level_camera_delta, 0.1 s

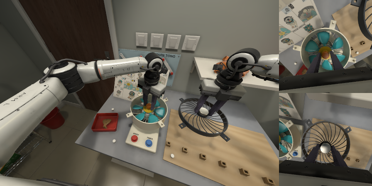R 315 377 277, 0 100 0, 96 0 -29, 51. L 54 415 346, 0 100 0, 74 0 -67, 40. Base. Head 10 42. Camera 584, 0 67 74, 100 0 0

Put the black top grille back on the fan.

R500499500500500500490 L500500500500486500500 B500500500 E501500
